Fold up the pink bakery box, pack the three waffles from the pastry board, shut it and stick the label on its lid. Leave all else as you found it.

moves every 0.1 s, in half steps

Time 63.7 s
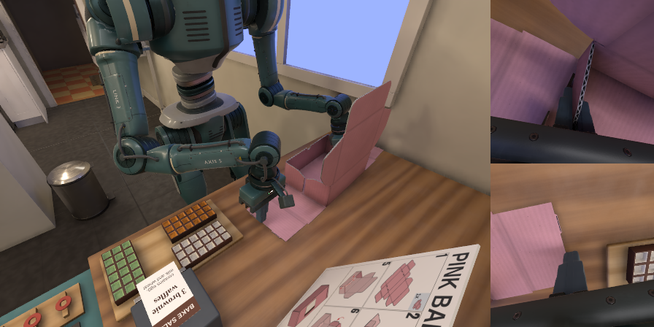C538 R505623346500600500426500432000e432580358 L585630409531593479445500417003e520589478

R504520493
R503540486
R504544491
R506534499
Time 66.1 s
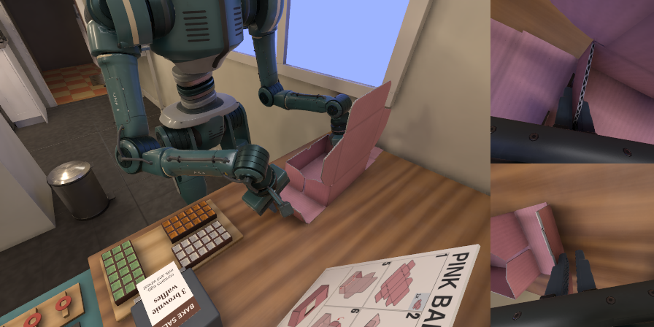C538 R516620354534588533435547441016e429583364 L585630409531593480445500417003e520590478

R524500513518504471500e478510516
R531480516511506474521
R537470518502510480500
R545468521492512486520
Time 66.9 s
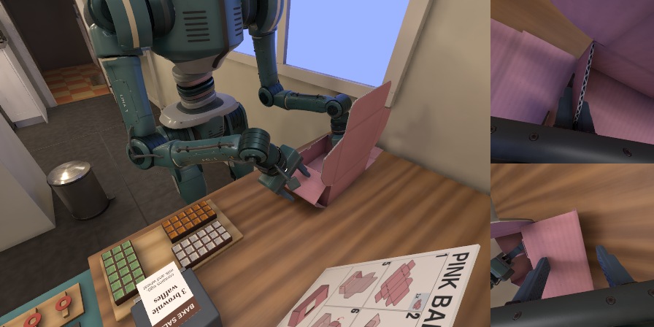C538 R533611366559577524442561447068e430587374 L585630409531593480445500417003e520590478

R561504541487510495500
R557508540486508499500
R550510536484504507500
R541512530482500517500
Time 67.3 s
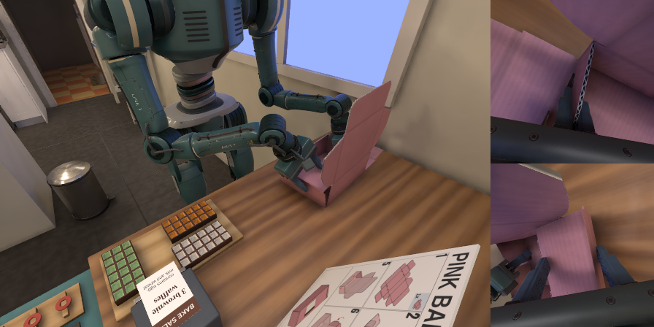C538 R544612374558580512438554443068e439587380 L585630409531593480445500417003e520590478

R530514524479500524500
R521518516476500528497
R511524506476500528500
R502528498477498526492
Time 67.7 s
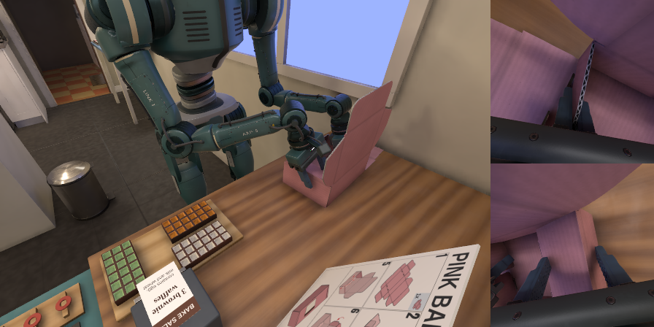C538 R548615377541591496429529435062e451583381 L585630409531593480445500417003e520590477

R495534493477498526500e531484490 L495542503
R493534493479500524490e529482479
R492532486479500524488e527482485
R491528486481500523483
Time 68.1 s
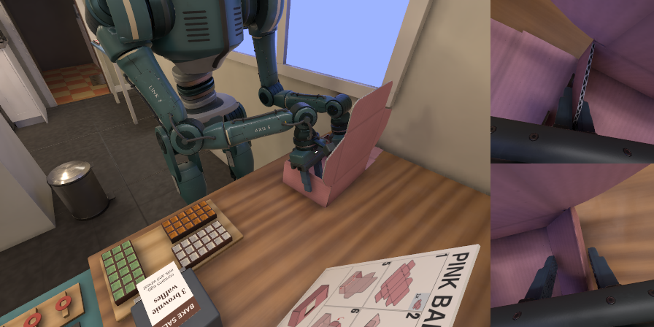C538 R546621376524595481427505432042e458580379 L585630409531593480445500417003e520590478

R490522488489500514500
R488518487495500505476
R487518485
R490516488
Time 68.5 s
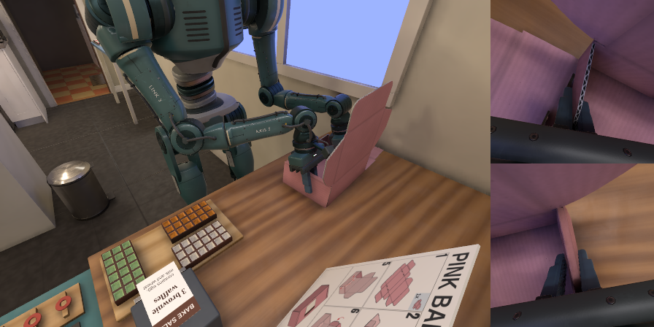C538 R544623374522595478427501432019e458579378 L585630409531593479445500417003e520589477

R493514493
R495512493499500506500
hold
hold
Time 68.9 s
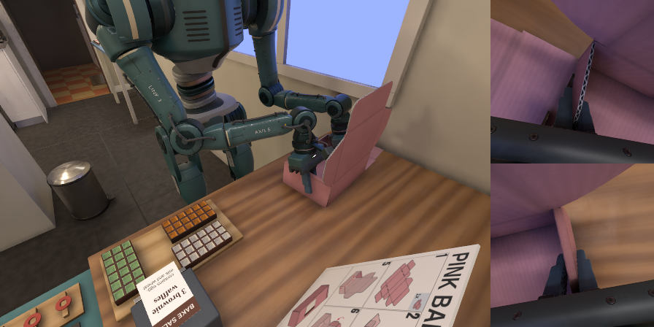C538 R544624374522595478427501432015e457580378 L585630409531593479445500417003e520589477

R497510495
hold
R497512495499500504503 L495540503
R497522495 L498528502502500502500
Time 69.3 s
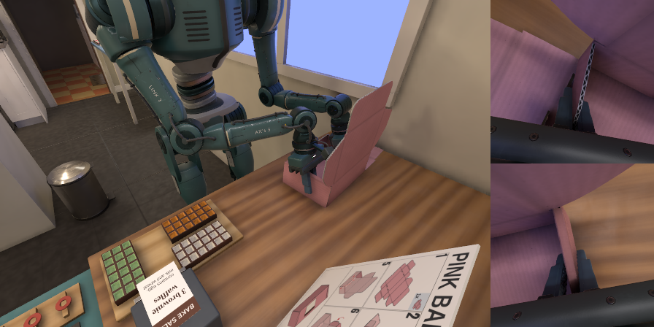C538 R544624374522595478427501432015e457580378 L585630409531593479445500417003e520590477

R495534495497500504500 L502514498
R494534497 L502508498504500503500
R493528496498500502495
R490530498
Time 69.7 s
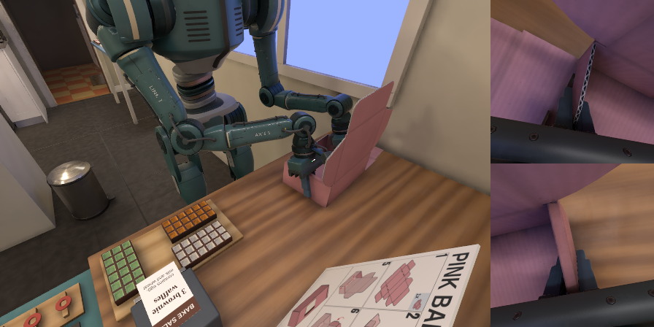C538 R544627373521595477427500432014e457580379 L585630409531593480445500416003e521590477

R490530498498500502495
hold
R492530498496500501500
R490534498493500505500
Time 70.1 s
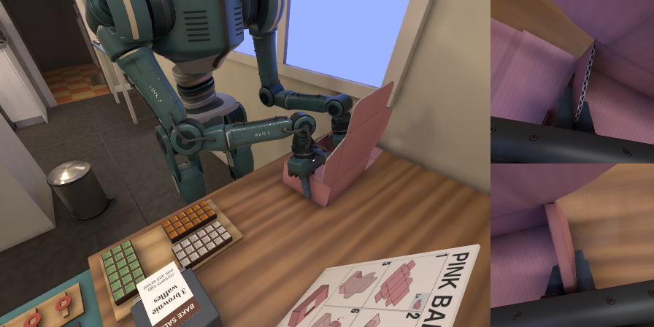C538 R543627373520595477426499433011e457580379 L585630409530593480445500416003e521589477

R490536498491500506500
R490542498
R488546498491500504500
R486548497
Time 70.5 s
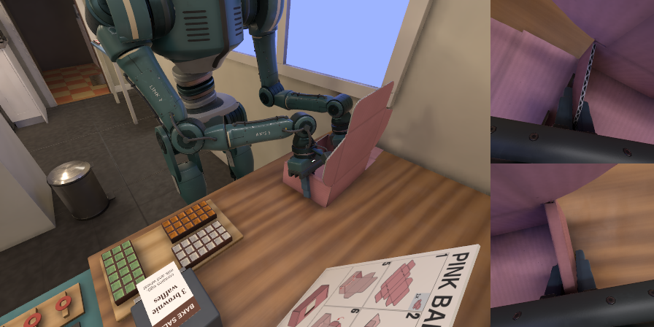C538 R543628373519595475426497432012e458580379 L585630409530593480445500416003e521589477

R486550499489500506500
R486552499
hold
hold
R492534500498500500500
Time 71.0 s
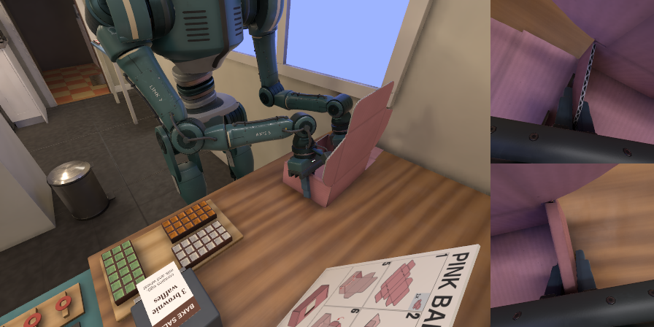C538 R543628373519595475427497432012e458580379 L585630409530593480445500416003e521589477

R498518502505500495500 L502508498
R498516500503500496500
hold
R496520497492500500500
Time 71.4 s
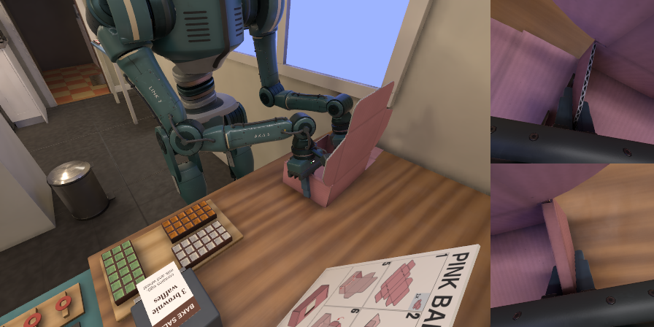C538 R543628373521596479426501433010e457580379 L585630409530593480445500416003e521590477

R494526497489498502500
R493530496489498504500
R491536496489500504500
R488540498487500506500
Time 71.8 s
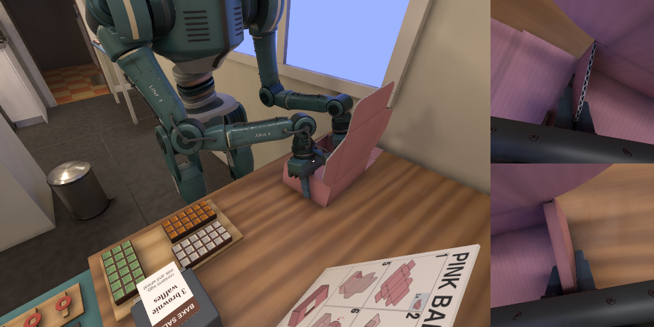C538 R543628373520595477427499432011e457580379 L585630409530593480445500416003e521589477

R486546497484502507500
R486548497
R486548497486504508500
hold
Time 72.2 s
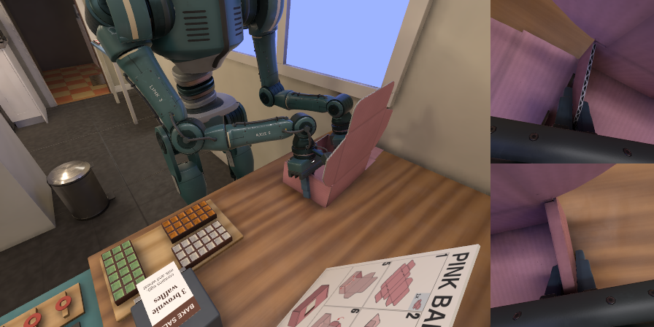C538 R543628373519595475427497431012e458580379 L585630409530593480445500416003e521589477

hold
R488546498492504500500 L504502501500500500511
R490544500497504495500 L502496498500504500525
R490544500496502497500 L494480487498528500500
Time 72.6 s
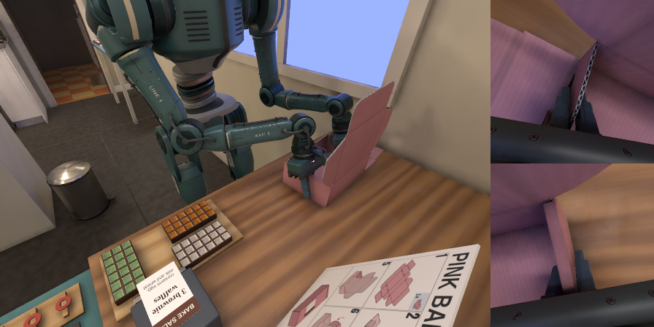C538 R543628373521595477426500432011e457580379 L585629410530593480444500417014e521589477

R488542498494500501495 L483468472498550500526
R490540498494500501489 L475466460498536500500
L475468448498514500500
L484480444
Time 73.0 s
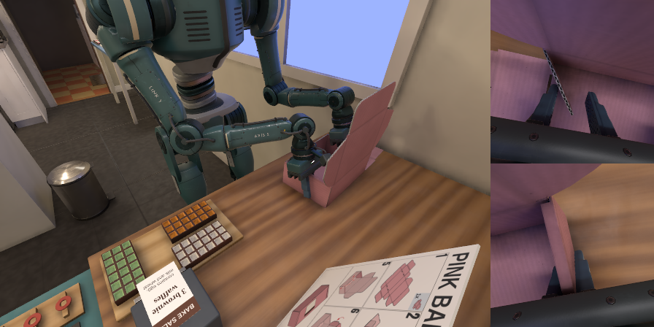C538 R543628373521595478426501433009e457580379 L580622402525593472426499433040e525589477

L500490447
L508498457
L512500470
L506498489
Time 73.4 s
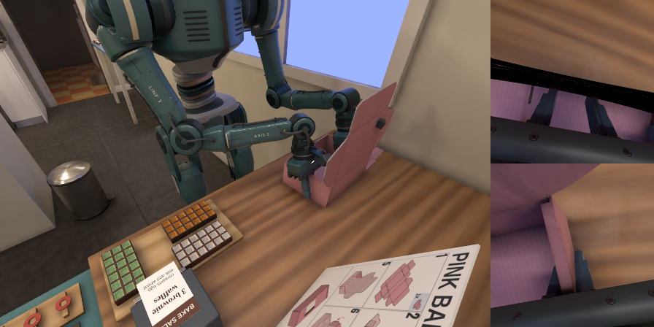C538 R543628373521595478425501433009e457580379 L580621393524593473426500433040e527588469

R490538498 L501488504
R492536498 L499470528
R494530499 L500454553502500500490
R496524499493496503500 L514446584505500505500
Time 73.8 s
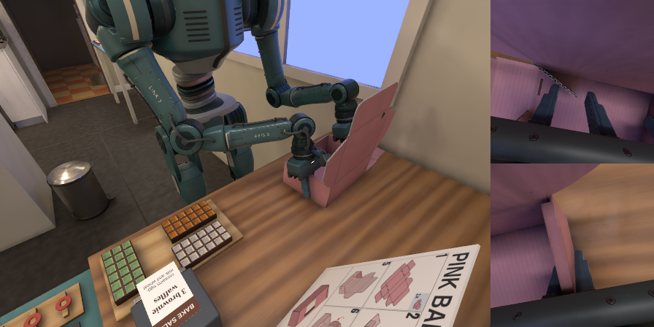C538 R543628373521595478425501434009e457580379 L580614399525593472426500433034e527588473

R498514498495496503500 L529448603510500510466
R497506493 L523468572
R493500482497496504500e495498483 L511490525504500503500
R475498452497500504500e478500467 L511502498504500503500
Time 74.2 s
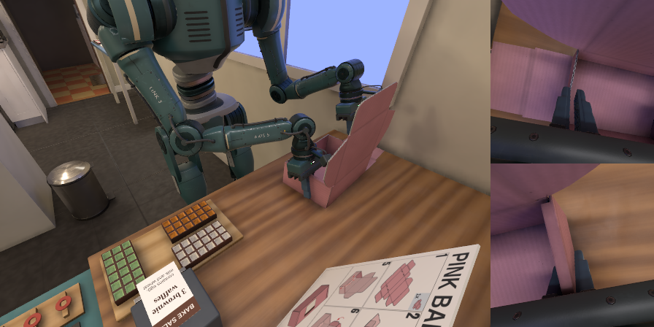C538 R543628372521595478426501433009e456581378 L584607413521595476426499433003e531587480

R457500426498504502500 L514504489507502505500
R451502417498506502500 L517506487507504505500
R449502417498506502500 L519506487505502505500
R449500415498506502500 L519504487505502505500
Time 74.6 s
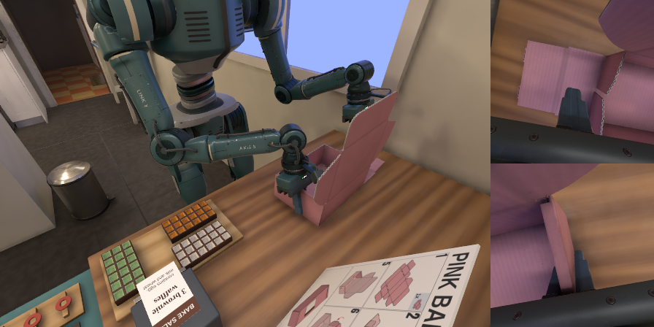C538 R533628355520595478424501435009e446582369 L588607411516597480425499434000e536586475

R451500415498506502500 L519504487507504505500
R451502417498506502500 L519504487507504504500
R452504423498506502500 L519504487506502503500
R466512455499504504500 L519504487505502505500
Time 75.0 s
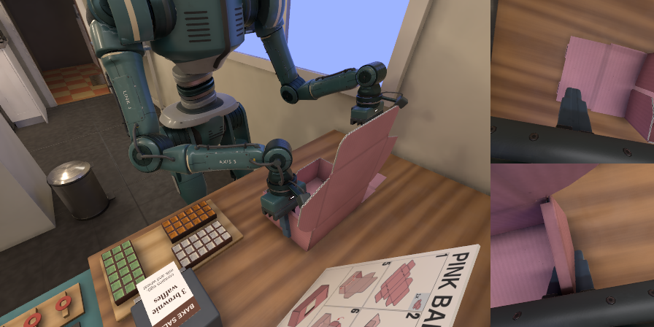C538 R522628337519595477422501438009e437581362 L592608408513598485423500436000e542583470

R484520487 L519504485505504505500
R492520500499502506500 L519506487505504505500
L517506487505502505500
L516508489507502505500
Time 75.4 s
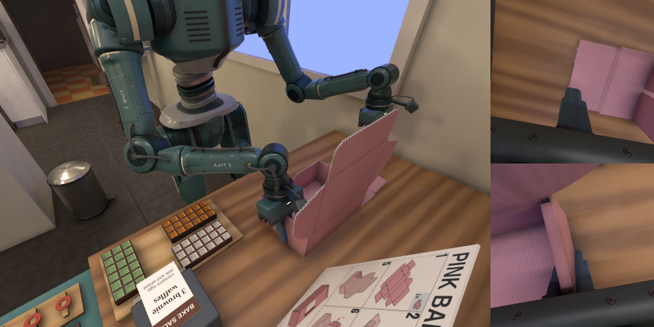C538 R521628335520595477421501438009e436581361 L596609405508599489422499438000e546581466

L516514491507504505500
L518532493507502505500
L520550494509500506500
L518562500511500508500
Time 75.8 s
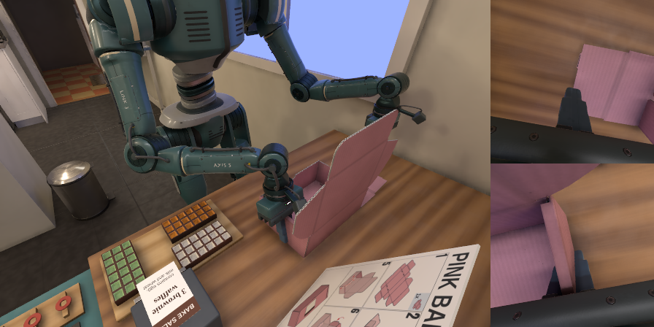C538 R521628335520595477421501438009e436581361 L600616404503600495421500439000e550578461

L516562503511500508500
L510540502
L502514500502500500500
hold
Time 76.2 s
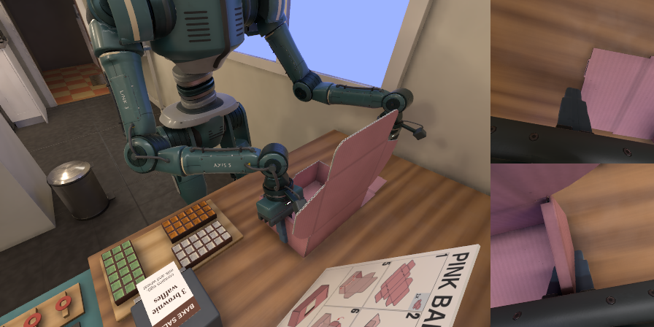C538 R521628335520595477421501438009e436581361 L602624404500600500421500439000e551577459

L500500498
L500504498
L498520502
L495538505
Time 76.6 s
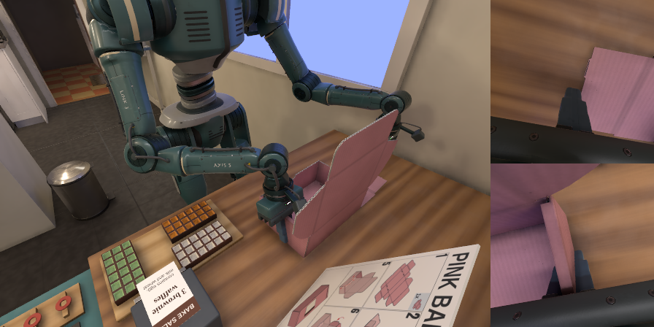C538 R521628335520595477421501438009e436581361 L601627405500600500421500439000e550577459

L495542503
L496534497
L490518490
L485508485
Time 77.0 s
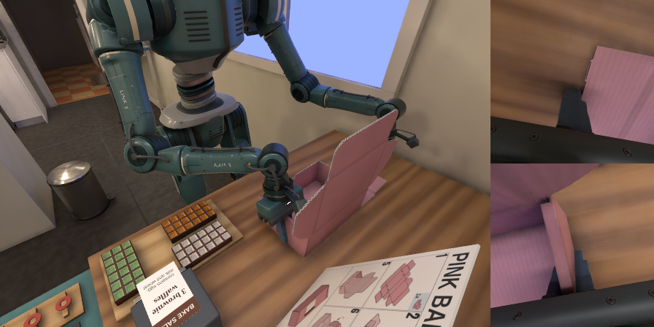C538 R521628335520595477421501438009e436581361 L600632404500600500421500439000e549578459

L482502486
L488494489
L489482492500500502500
R495520503499502506500 L493476493
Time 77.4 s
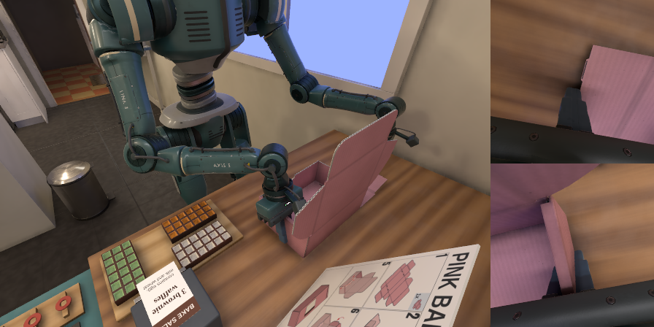C538 R521628335520595477422501438009e436581361 L599629404501600501421501438000e548579459

L504500501
L515528509
L507526504
L490506490
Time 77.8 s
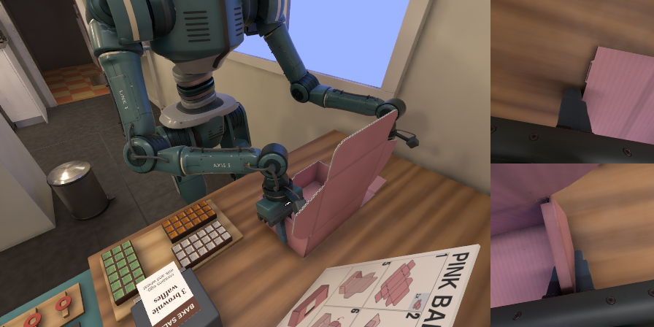C538 R521628335519595477422501438009e436581361 L600632404500600500421500438000e549578459

L486486487
L488468489500500502500
L487456485489500512500
L480454480481502525500
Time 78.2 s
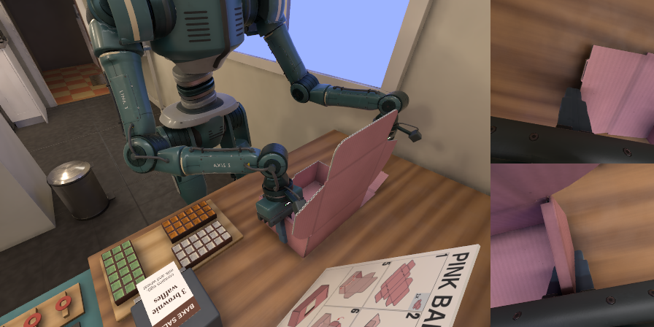C538 R521628335519595477422501438009e436581361 L598626403497600498422496438000e549578459

R495520503 L470460474476502530500
L465470471475500532500
L463490470475502532500
L467510473477502532514
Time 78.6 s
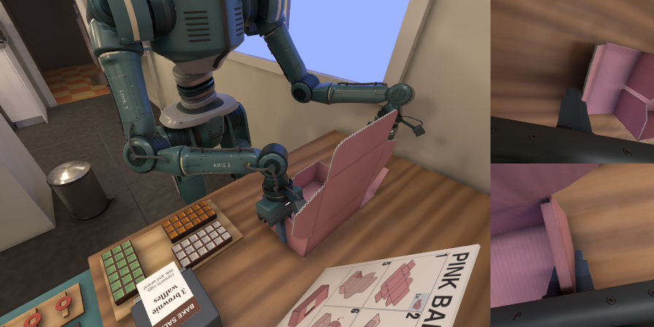C538 R521628335519595477421501438009e436581361 L592619398473594479426466443000e549578457

L477516481478500530500
L481514482476500530528
L483498480475498524500
L480480476474494517524
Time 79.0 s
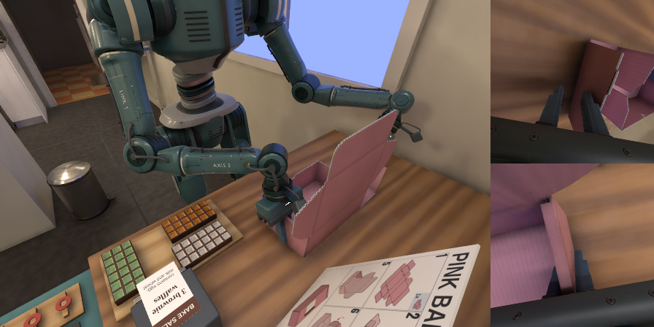C538 R521628335519595477421501438009e436581361 L588620394456582462435442450032e549577456

L476468469480490506500
L470466464487488495520
L464472456487488491500
L459480451487488491518
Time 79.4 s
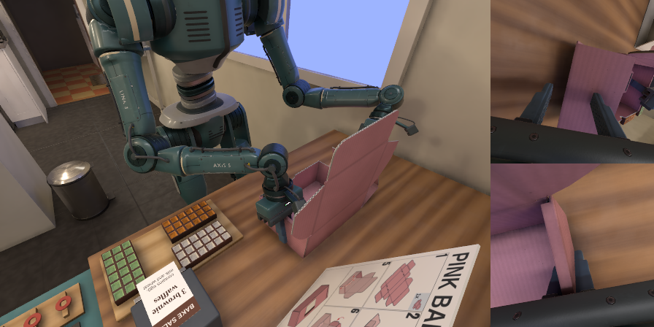C538 R521628335519595477421501439009e436581361 L581613387462578450438438452060e541582456

L454490446489488492500e440520484
L450498445489488492500
L449502447492490488500
L450504452497492485500
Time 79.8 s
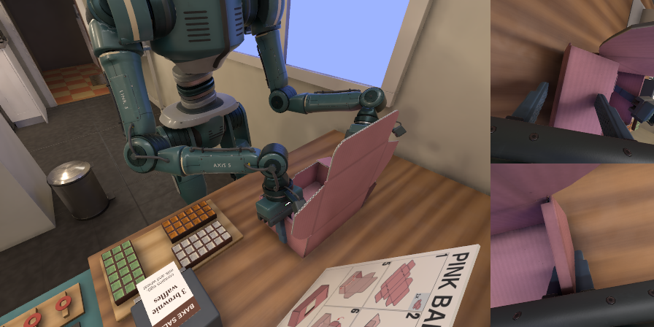C538 R521628335519595477421501439009e436581361 L570612376472577442436440451068e529586453

L456508457505496483500
L462512466514498480500
L472514476519500475500
L483516484521500474497
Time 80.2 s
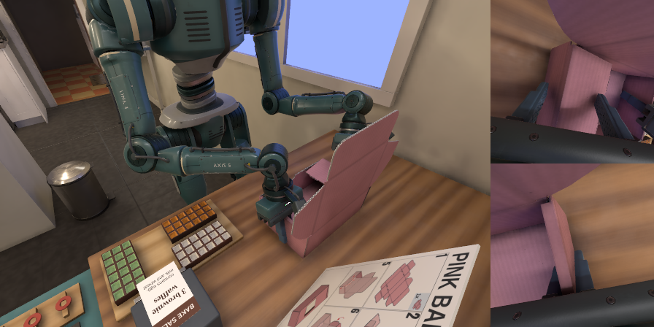C538 R521628335519595477421501439009e436581361 L563614370485584449430454446068e522587451

L493522493522500472500
L502526500522500472493
L507528505522500472500
L511530506521500474488
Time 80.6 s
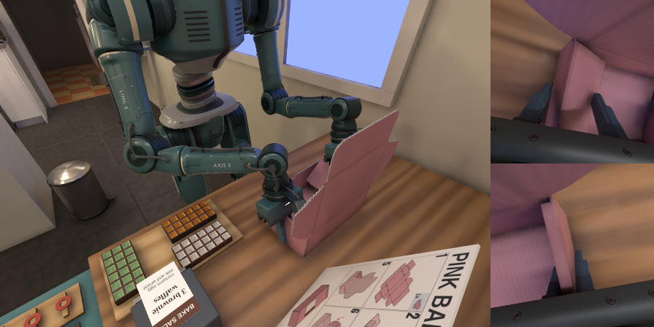C538 R521628335519595477421501439009e436581361 L562619369506593465422483440054e521587451

L513530507521500476500
L515526509519500477482
L515520509513500486500
L514516511505500495475
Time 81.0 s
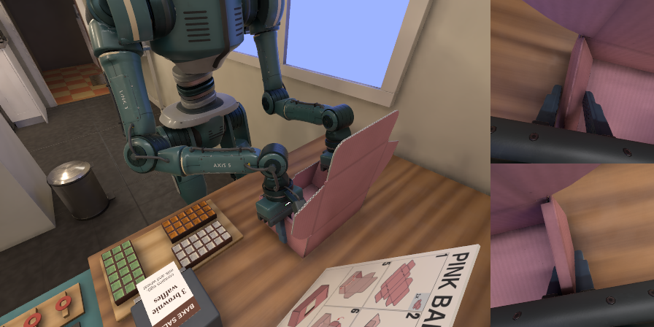C538 R521628335519595477421501439009e436581361 L564624371519595475421499439028e521586451

L516516511
L514512511
L509508506
hold
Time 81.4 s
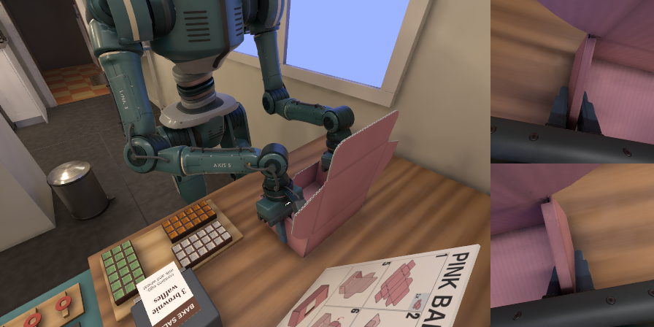C538 R521628335519595477421501439009e436581361 L565625372519595475421499439014e522587452

L507506505
hold
hold
R495524503497500504510 L505520505502500500503
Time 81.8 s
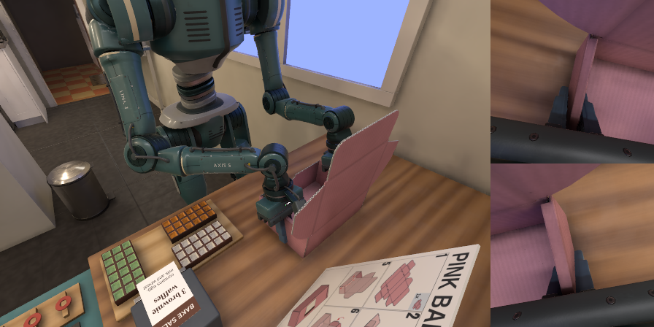C538 R521628335519595477421501439009e436581361 L566625372519595475421499439014e522587452

R495524503498500502515 L503532507
R500512502 L503534507500500498500
R502500500500500502512 L503530507500500498496
R504488499 L501530506
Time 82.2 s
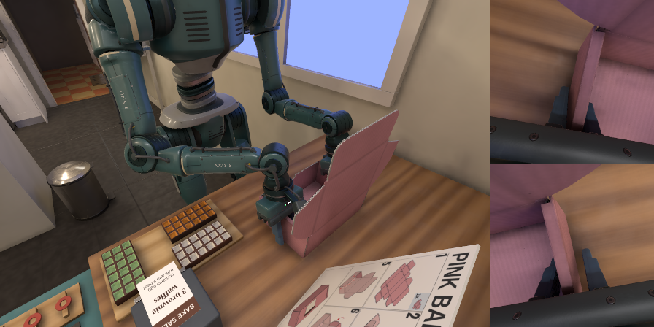C538 R520628335518596478421501439030e436580361 L566629372520595475421500439013e522587453

R506470499498500500506e500494490 L501528506500500500496
R502440502500500502500e503490482
R497416506502500502540e508486481 L502526509501498496500
R491410504503498505540 L502530509503498494500
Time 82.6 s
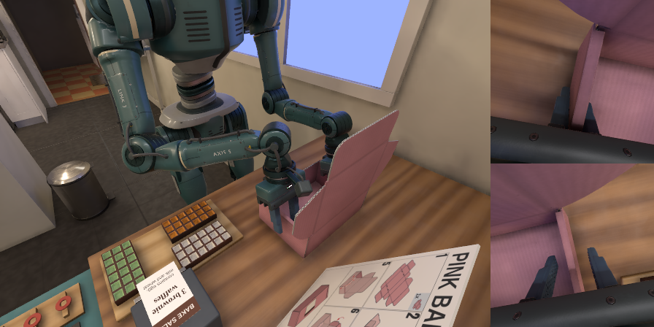C538 R519613336517596479421500438049e437578358 L566629372520595476421501439010e522587452

R480420500505498507540 L502532509504500493500
R453450489510500510500 L500538510
R429478478516498513500 L500542512502498492500
R425496479516486513500 L500546512
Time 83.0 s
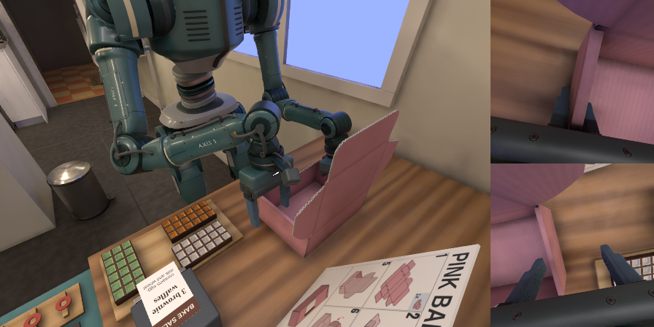C538 R507603333510599487423499436084e433576354 L566629372521595476421502439010e522587452

R434504485512472511500 L500548512502498492500
R445508489509456508500
R453510493507444507500 L500544512502498492504
R456510495507438507500 L500528508501498496500
